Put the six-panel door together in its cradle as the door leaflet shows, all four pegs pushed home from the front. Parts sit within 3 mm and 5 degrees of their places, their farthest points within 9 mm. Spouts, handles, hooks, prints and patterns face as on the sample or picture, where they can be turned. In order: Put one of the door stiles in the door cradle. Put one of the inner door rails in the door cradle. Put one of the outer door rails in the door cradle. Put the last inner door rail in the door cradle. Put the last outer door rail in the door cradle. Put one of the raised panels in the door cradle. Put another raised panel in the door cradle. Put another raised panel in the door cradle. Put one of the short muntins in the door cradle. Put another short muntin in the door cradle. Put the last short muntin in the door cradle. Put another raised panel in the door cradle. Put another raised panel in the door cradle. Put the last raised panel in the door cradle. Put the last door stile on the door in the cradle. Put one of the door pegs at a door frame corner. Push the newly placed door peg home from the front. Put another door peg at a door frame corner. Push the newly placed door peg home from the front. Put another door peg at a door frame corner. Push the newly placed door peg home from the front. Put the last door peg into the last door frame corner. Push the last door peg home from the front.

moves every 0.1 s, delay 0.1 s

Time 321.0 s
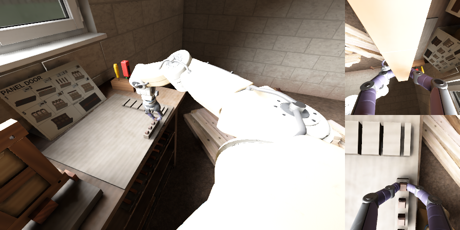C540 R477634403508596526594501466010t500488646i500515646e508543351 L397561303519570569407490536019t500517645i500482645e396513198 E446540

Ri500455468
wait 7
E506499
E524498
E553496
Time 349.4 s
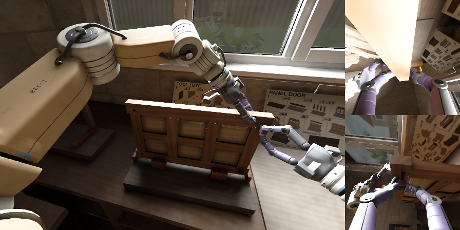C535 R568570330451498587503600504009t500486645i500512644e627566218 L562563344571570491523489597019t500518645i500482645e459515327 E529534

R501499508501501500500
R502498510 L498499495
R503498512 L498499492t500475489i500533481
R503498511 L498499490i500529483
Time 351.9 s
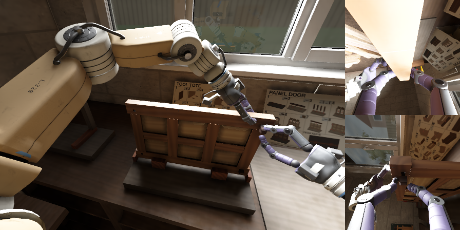C535 R567570328451499587501600502021t500481646i500518647e628566217 L561563342571570490524489596019t500520646i500484645e458515327 E529534

Rt500505500i500494500
Rt500505500i500494500
Rt500505500i500494500
Rt500505500i500500499
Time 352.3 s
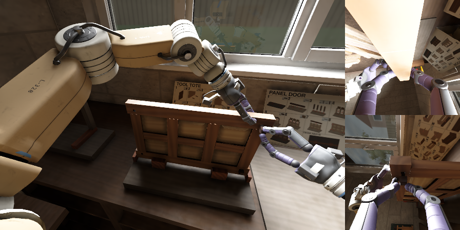C535 R567570328451499587501600501008t500488646i500512647e628566217 L561563342571570490524489596019t500520646i500484645e458515327 E529534

Rt500501500i500497499
Rt500505497i500488495
hold
Ri500490496
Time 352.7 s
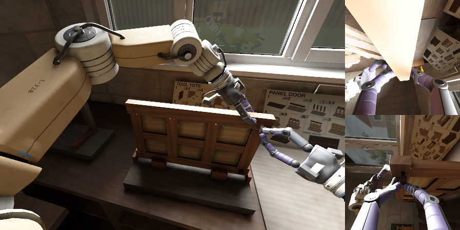C535 R567570328451499587501600501001t500492645i500509647e628566217 L561563342571570490524489596019t500520646i500484645e458515327 E529534

Rt500504499i500490496 Lt500476489i500528486
Rt500505498i500489495
Rt500506498i500488495
R499498499t500506497i500486494
R498499497502501500500t500507497i500485493
R498500495503502500500t500508496i500484492
R499500499502502500500t500509496i500483492
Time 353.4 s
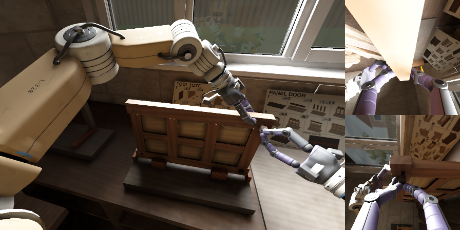C535 R567570328452498588501600503000t500492645i500508647e628567217 L561563342571570490524489596020t500520646i500484645e458515327 E529534

R500499505t500505498i500490496
R501498509t500503499i500494497
R502498510t500502500i500494498
R502498510 L499499494t500474488i500528486
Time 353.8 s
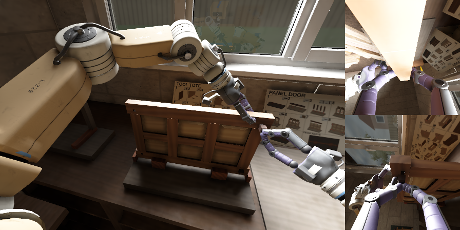C534 R567570329453497588501600504000t500494644i500506646e627568217 L561563343571570491523489597020t500521646i500485645e458515328 E529534

R502498510 Lt500472487i500526487
R503498510t500502499 L498499491
R503499508 L498499490i500524488
R502499507 Li500527484
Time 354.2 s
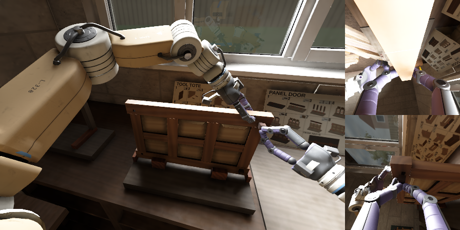C534 R568570331452496588501600505000t500493644i500506646e627568219 L561563344571570492523488597020t500524646i500488644e458515328 E529534

L499499489
L499499489
L498499489t500467486i500526484
hold
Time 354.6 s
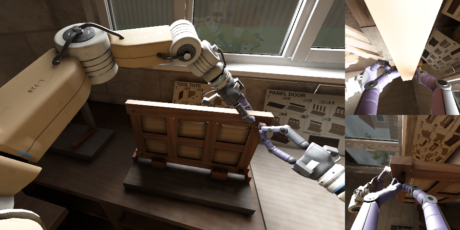C534 R568570331452496588501600505000t500493644i500506646e627568219 L561563343571570492522488597019t500527647i500491644e457515328 E529534

Lt500465485i500526483
L499499490
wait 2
R503499507 L498499487
R503499508 L497499484
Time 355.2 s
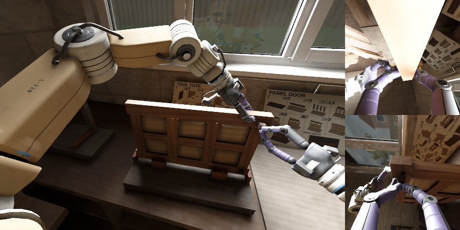C534 R568570331452496588501600505000t500493644i500506646e627568219 L561563343571570492522488597019t500527647i500492643e457515328 E529534

R503500510 L497499482
R504500511 L497500481t500461484
L498500483t500458482i500525483
R504499510 Lt500456480i500525482
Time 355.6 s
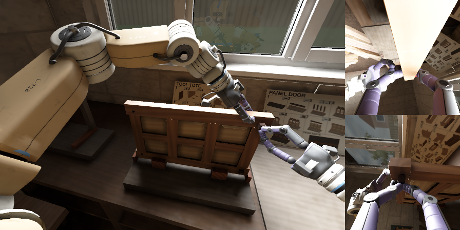C535 R568570332452496588501600505000t500493643i500506646e627568220 L560563340571570493521488597019t500532648i500496641e456515328 E529534

Li500525482
hold
hold
R501498504t500499501i500495497 L499500490t500476493i500514492
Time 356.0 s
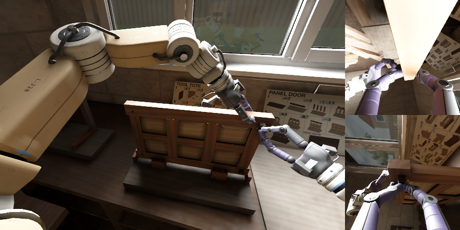C535 R568570332452496588501600505000t500495643i500507646e626568220 L560563340571570493522488597019t500532648i500496641e455515328 E529534

R500498500500501500500t500492503i500503499 L500500493t500501500i500501500
R499499498500500500500t500484503i500513500 L501500497t500502500i500498500
R498499495t500482503i500515501 L501500500t500504500i500496500
R496499490 L501499502t500508499i500481502
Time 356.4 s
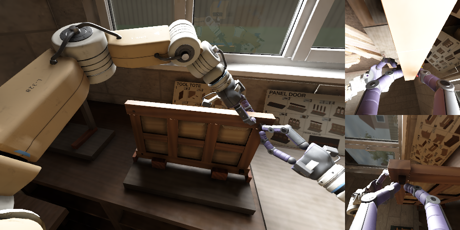C535 R568570331452496588501600505013t500484645i500513646e627568219 L561564340571570491524489596024t500535648i500495642e456515328 E529534

R496499486 Lt500508499i500472504
R494499479i500503500e505497488 Lt500501499i500477504
R493499473 L497498499t500494499
R494498477 L493494500t500492499i500496501
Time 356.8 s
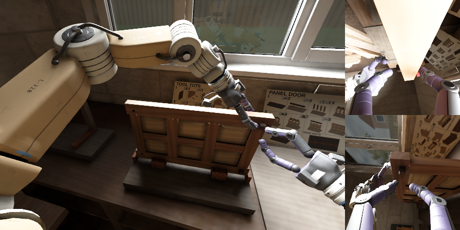C535 R567571324453496588501600505030t500476646i500522647e628568215 L561564340571570490524489596054t500541647i500470646e457515328 E529534

R496499484 L489489500
R497499493 L483483498
L478477494i500499500
L481478480e481486496
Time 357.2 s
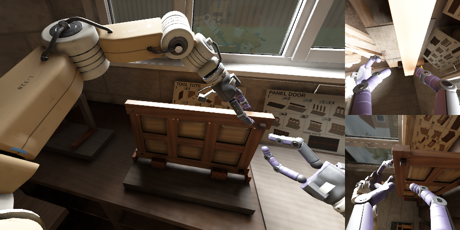C534 R566570319452496588501600505030t500476646i500523646e629567210 L556558340571570490524489596050t500534646i500468646e453513328 E529534

L486481465
L489483458
L491484459
L493488468
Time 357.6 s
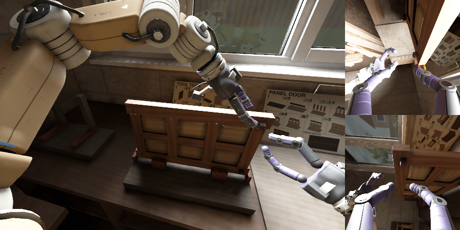C534 R566570319452496588501600505030t500476646i500523646e630567210 L550550326571570491524489596050t500534646i500467646e445507326 E529534

L495492480
L497496491
hold
hold
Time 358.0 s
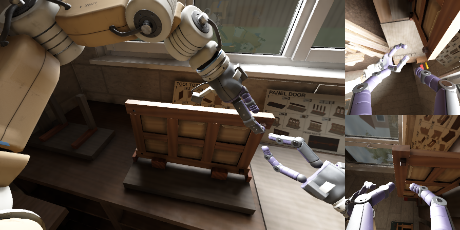C534 R566570319452496588501600505030t500476646i500523646e630567210 L549548318571570490524489596050t500534646i500467646e443505325 E529534

L499499499
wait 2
L499499499
L500499499
hold
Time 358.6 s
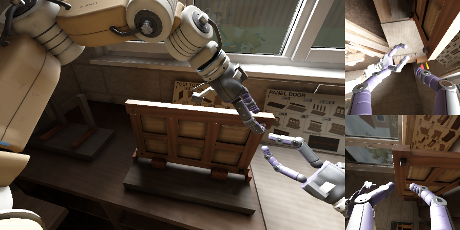C534 R566570319452496588501600505030t500476646i500523646e630567210 L549548318571570490524489596050t500534646i500467646e443505325 E529534

L499499499
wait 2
B500502504
B498509515
B496518530
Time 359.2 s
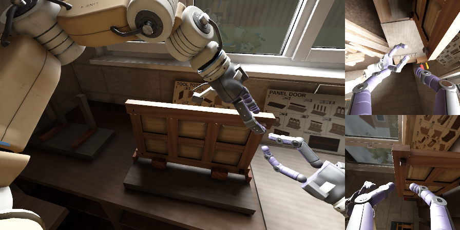C534 R566570319452496588501600505030t500476646i500523646e629567211 L549548318571570490524489596050t500534646i500467646e443505325 E529534

B494527544
B492533555
B491538564
B490540569
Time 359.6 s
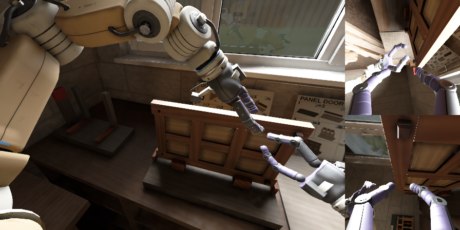C534 R565570319452496588501600505030t500476646i500523646e629567211 L548548319571570490524489596050t500534646i500467646e442505325 E529534

B489541570
B490539566
R498498498 B492533556
B494527545
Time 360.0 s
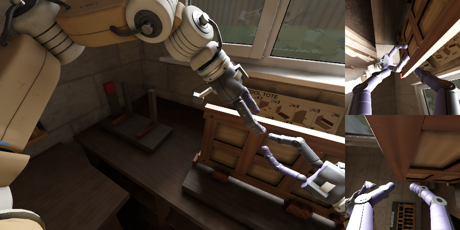C535 R566570319452496588501600505030t500476646i500523646e630567210 L549548318571570490524489596050t500534646i500467646e444505324 E529534

B496519532
B498510516
hold
hold
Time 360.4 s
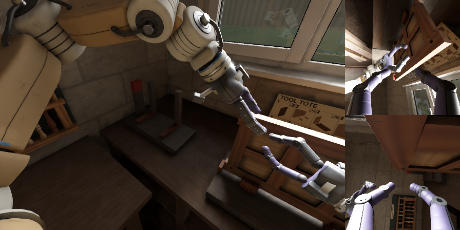C535 R566570319452497588501600505030t500476646i500523646e631567209 L550548318571570490524489596050t500534646i500467646e445505324 E529534

hold
hold
hold
hold
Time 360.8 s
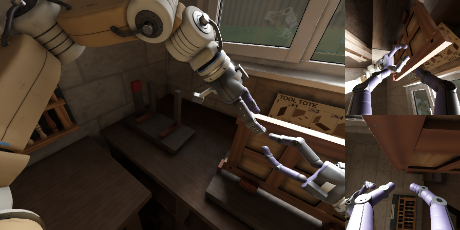C534 R566570319452496588501600505030t500476646i500523646e629567210 L549548318571570490524489596050t500534646i500467646e443505325 E529534

hold
hold
E492500
E473500
E447500
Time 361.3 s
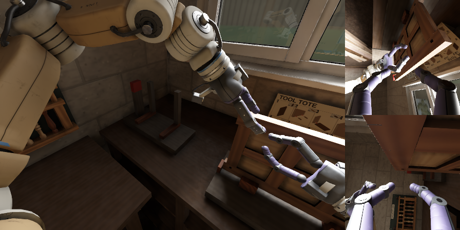C534 R565570319452496588501600505030t500476646i500523646e630567211 L548548319571570490524489597050t500534646i500467646e443505325 E528534

E417500
E389500
E365500
E347500
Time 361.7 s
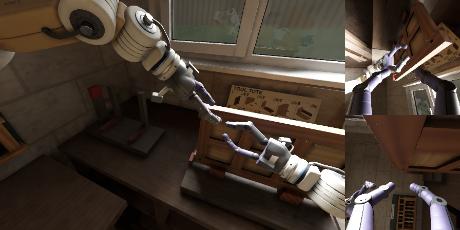C535 R542570332433496574500600505030t500476646i500523646e630567242 L526548327571570507500489599050t500534646i500467646e422505308 E515534

E336500
E333500
E336500
E347500
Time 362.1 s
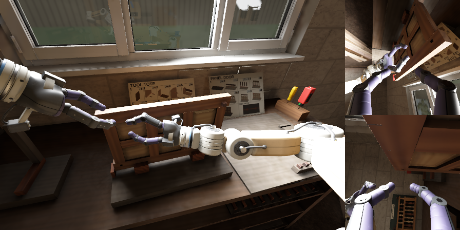C535 R460570332400496508497600503030t500476646i500523646e586567327 L451548318547570554432489573050t500534646i500467646e388505233 E472534

E366500
E389500
E416500
E448500
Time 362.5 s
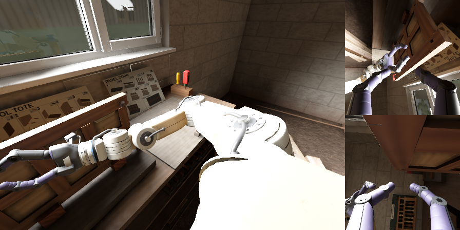C534 R407570289414496449495600501030t500476646i500523646e513567358 L408548273507570571403489520050t500534646i500467646e406505167 E436534

hold
hold
hold
hold
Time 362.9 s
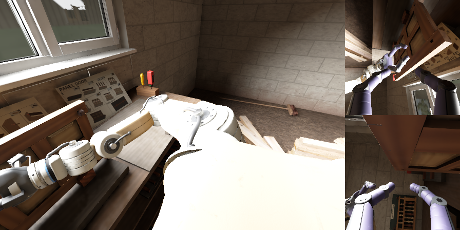C534 R398570272425496434495600500030t500476646i500523646e490567358 L402548256494570571401489502050t500534646i500467646e419505151 E426534

hold
hold
R505501504 L495499497500502500500t500501500i500499500
R509504510501500501500 L487500495500505500500
R516509521501500502500 L474501493500509500500
